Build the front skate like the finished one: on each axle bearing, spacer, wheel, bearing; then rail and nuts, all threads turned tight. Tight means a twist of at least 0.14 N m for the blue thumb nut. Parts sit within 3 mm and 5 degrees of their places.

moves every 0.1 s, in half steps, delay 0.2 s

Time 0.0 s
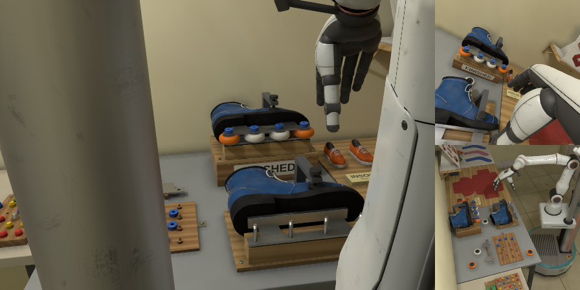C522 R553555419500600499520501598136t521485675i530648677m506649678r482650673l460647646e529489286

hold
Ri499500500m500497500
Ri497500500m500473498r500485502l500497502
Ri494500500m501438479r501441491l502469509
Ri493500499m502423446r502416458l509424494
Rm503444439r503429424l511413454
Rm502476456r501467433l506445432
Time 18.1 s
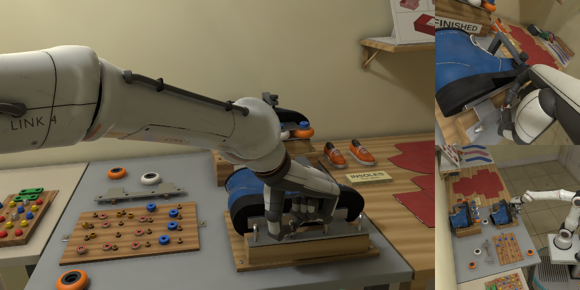C522 R533613400500600501581499559005t523547655i529582657m509564589r485561580l469559573e448515300

Rt506530485
hold
hold
R500510498
R500498498t504523490i504479489
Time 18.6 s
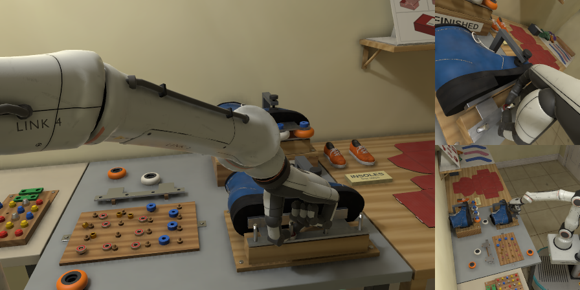C522 R533615400501600501581499559005t522546655i526582656m509564589r485561580l468560573e449515301

R500496498t501508497i501492497
Rt500499499i500500499
Rt499498499i499501499
R500498498t500497499i500502499
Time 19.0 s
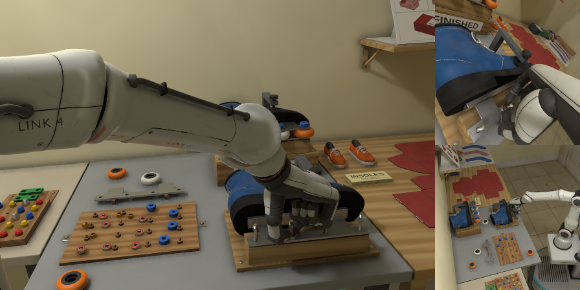C522 R533614400500600500581500559005t523547656i526582657m509564589r485561580l468560573e449515301

Rt500497500i500503500
Rt501500500i499504500m500499505r500499502l500499502
Rm500498510r500497508l501497507
Rt501502500m500497511r500498506l501498505
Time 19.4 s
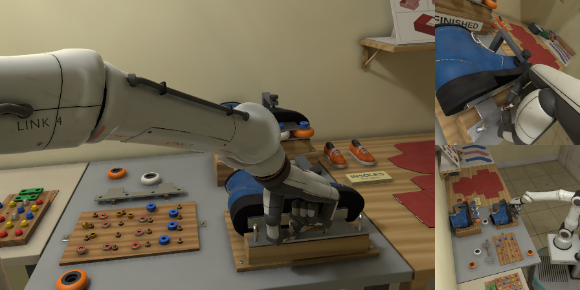C522 R533614400500600500581500559009t523544655i526585656m509564589r485561580l468560573e449515300

R497492496t501501500i500501500m500500509r501496506l502498507
R497488494t501504500i500497500m499501507r500498508l501498507
R497490494t501505500i501495500r500499507
R500496498
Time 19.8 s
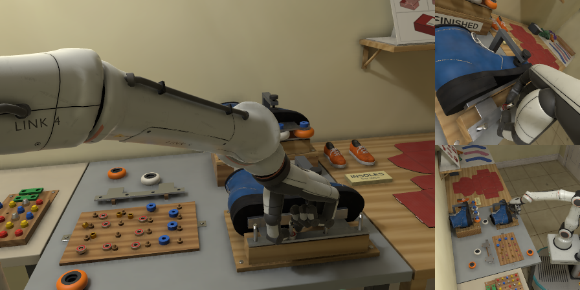C522 R533613399500600500581500559007t524546655i525587657m509562603r486556589l469556582e448515300

Rt500501499i500498499m500500501
Rt501508496i501492496m500500497r500501497l501501497
Rt500498500i500499500m500500501r500500501l501500500
Rt501504498i501494498m500500499r500500499l501501498
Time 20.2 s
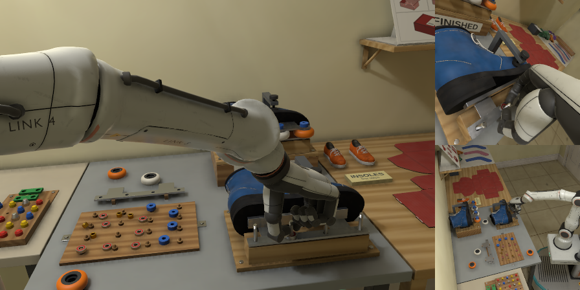C522 R533613399500600500581500559001t525550654i526583656m509562605r486557593l469555585e448515299

Rt500504498i501493497m500500496r500500496l501501496
Ri501493497r500500496l501501496
R498502498t500504499i501494498m500500495r500500496l501501496
R498506498t500503500i500496499m500500496r500501496l501501497
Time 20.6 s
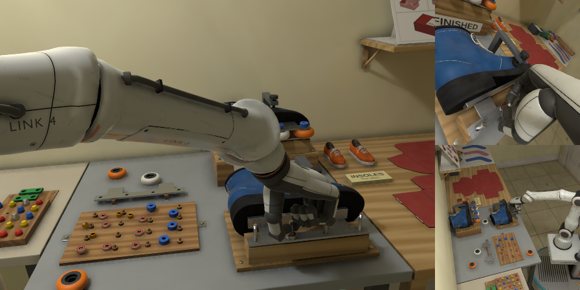C522 R533613399500600500581500559000t525554652i526579655m509562601r486557590l470556581e448515299

R498512498t500501501i500497500m500500496l500501497
R498518498t500500501i500499500m500500496r500501496l500501497
R498524498t500499501m500501496r500501496l500501497
R498528498i500500501m500501499r499502498l500500499
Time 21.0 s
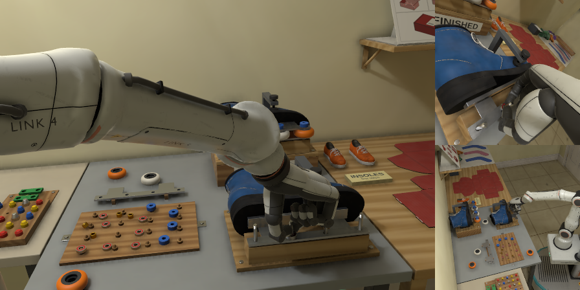C522 R533614399500600500581500559000t525553653i526579655m509562595r486558585l470558577e448515300

R497538496t500498501i499502502m500500502r499501501l500499502
R497546496i499501502m500499505r500499505l501498504
R495546497t501502501i500499502r500499503l501499503
R495544497t501505501i500497501m500500501r500500501l501500500
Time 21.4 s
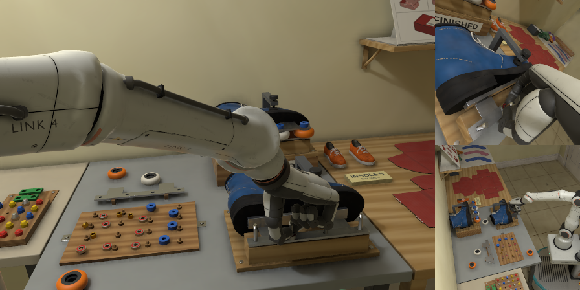C522 R533615400501600502581498559000t524552651i527578652m509562596r486559585l469557577e449515300

Rt501510499i501492499m500501498r500501497l500501498
Rt502514497i502489497m500500496r500501496l500501497
R495540497m500500496r500501496l501501497
R495522497m500500496r500501496l501501497
R495506497t501509498i501492498r500501498l500501498
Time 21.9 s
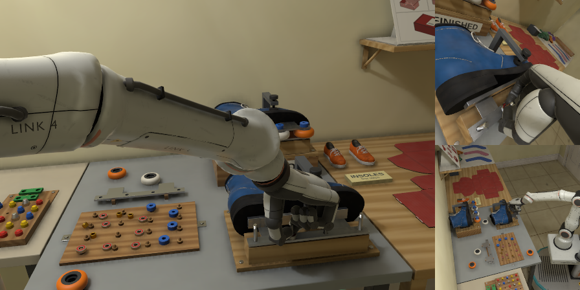C522 R533615400501600502581498559000t524553650i527577652m509562595r486559584l469558577e449515300

R497504496t500502499i500497499m500500501r500500501l500500501
R498506498t500498498i500500498m500500503l500499502
Rt500497499i500501499
Rt500497499i500502499
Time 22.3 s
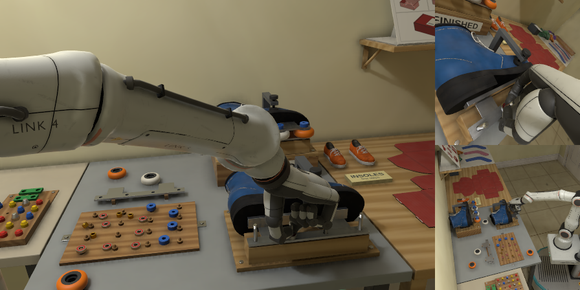C522 R533615399500600501581499558000t524554652i527578653m509562592r486560581l469559574e448515300

R498502498t500497500i500502500
hold
Rt500498500i499502501
hold
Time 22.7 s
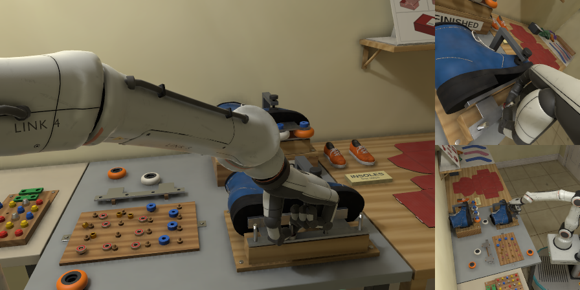C522 R533615399500600500581500558000t524551650i527580652m509562594r486559583l469558576e448515300

hold
Rt500501500i500501501
hold
R500498498
R500484498i500501501
R500466500
R500448500
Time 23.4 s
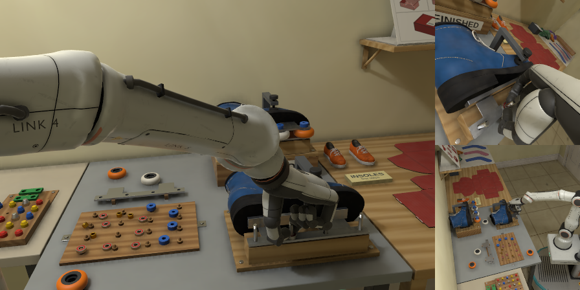C522 R533615399500600500581500559001t524550650i526582652m509562594r486559583l469558576e448515300

R498438500t500499500
R480440502t500492502i499508502m500499505r500499503l500499502
R458446506t500491503i498509503m500499508
R432460508t500492503i498509503m500500508l500499502
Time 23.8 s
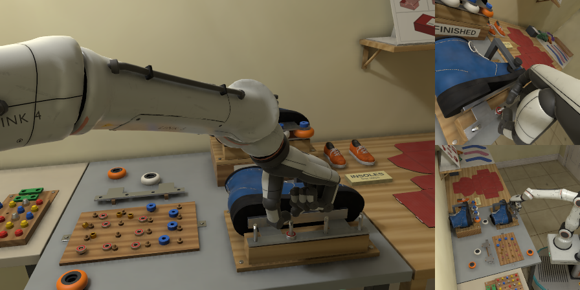C522 R532604399500600500581500558001t524550650i527582653m509562595r486559583l469558576e446515297

R410470510t500496502m500501506r500500503l501500502
R400484510l501500502
R398494510r500500503l501500502
R396500511r499500503l500500502
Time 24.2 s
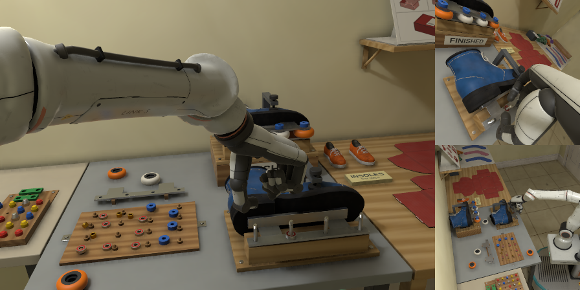C522 R516595401501600500581499558016t524540654i524593656m509562604r486558587l469557579e443517289

R395502513499498504500l500500502
R397506513r500500503l500500502
R399510512r500500503l500500502
R398518510l501500502
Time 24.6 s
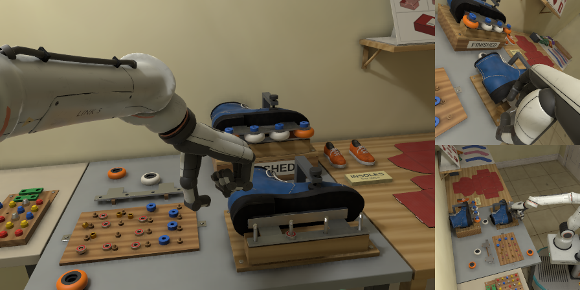C522 R494595403502600500581498558016t524540654i524593656m509562605r486558590l469556581e445518281

R398528510r500499502
R400536510l501499501
R404538511
R404542511l500499501
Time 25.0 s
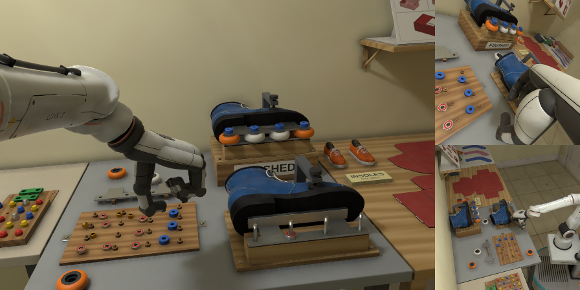C522 R473599406502600501581498558016t524540654i524593656m509562605r486558593l470556584e451518280

R404542509
R404542509
R404540509
R406540511
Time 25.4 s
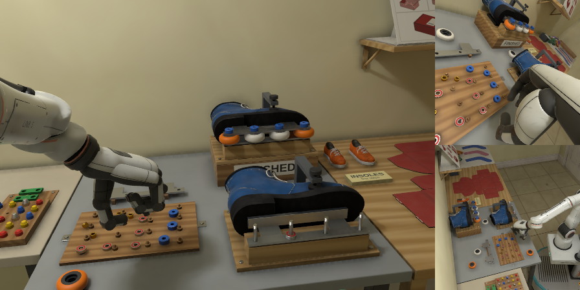C522 R452607408502600501581498558016t524540654i524593656m509562605r486557594l469555585e455517287

R408540510
R416538509
R426536507
R446534506499500504500
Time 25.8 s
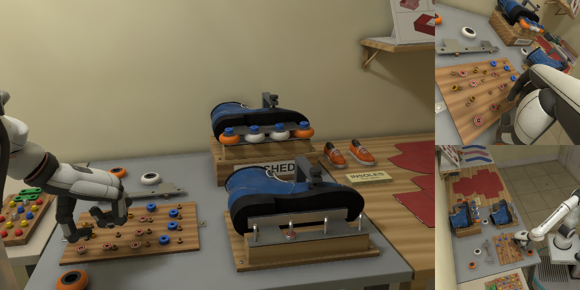C522 R432615410502600501581498558016t524540654i524593656m509562605r486557594l469555585e453515299

R466532502
R484520501
hold
R500500500
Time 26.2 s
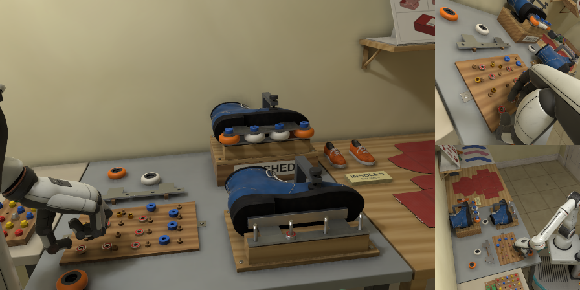C522 R421622411501600500581499558016t524540654i524593656m509562605r486557594l469555585e448515308

hold
hold
R504510499
R504520499
R502526500
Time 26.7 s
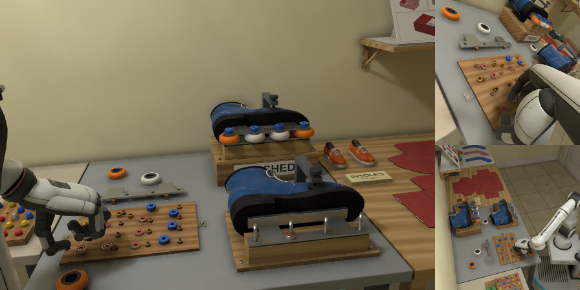C522 R421623411500600500581500558016t524540654i524593656m509562605r486557594l469555585e447515309

R502522500
R502516498
R502510498
hold
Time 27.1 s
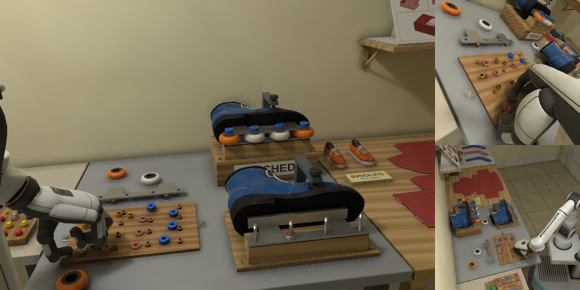C522 R421628411500600500581500558016t524540654i524593656m509562605r486557594l469555585e446516310

Rt500500501
Ri499501501
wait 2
R502492500i500501502
R502482502t501503500i500499502
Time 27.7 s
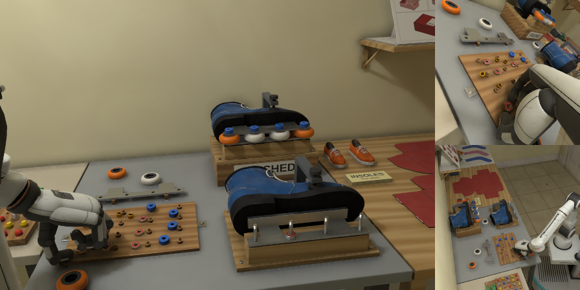C522 R421629411500600500581500558016t524540655i524593656m509562605r486557594l469555585e446516311

R502484502t501505500i501495500
Ri501494499
Rt500503500i501494499
Ri500495500
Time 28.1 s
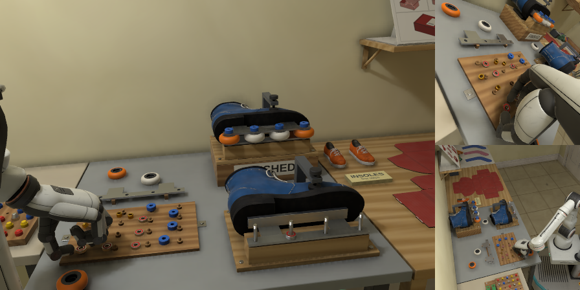C522 R421626412500600500581500558010t525544655i525590657m509562605r486557594l469555585e446516310

R502498500t499502500i500495500
Rt500502500i501495500
Rt500503500i501495500
Rt500504500i500495500
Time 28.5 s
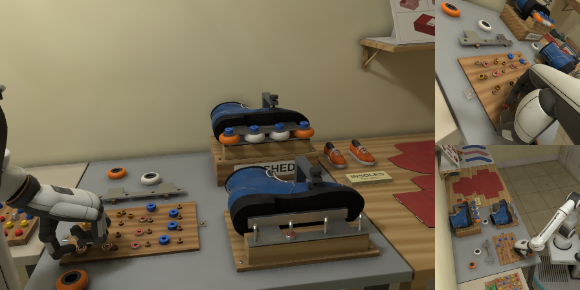C522 R421626412500600500581500558006t524546655i525584657m509562605r486557594l469555585e446516310

Rt500502499i500498499
Rt501506496i501495496m500500497r500500496l501501497
Rt501509495i502491495m500500495l501501496
Rt502510495i502491495r500500496
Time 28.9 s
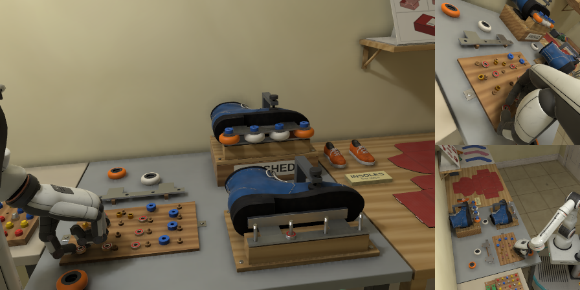C522 R421626412500600500581500558004t524547656i526582657m509562605r486557594l469555585e446516310

Rt501507497i501494497m500500495r500500496l501501496
Rt500504498i500496498m500500496r500500496
Rm500500496r500501496l501501497
Rm500500496r500501496l500501497
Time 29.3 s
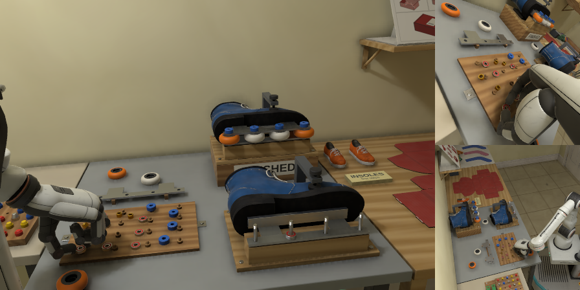C522 R421626412500600500581500558005t525546655i526582657m509562598r486557588l470557579e446516310

Rm500500496r500501496l500501497
Rm500500496r499501496l500501497
Rm500501496r499501496l500501497
R504498499
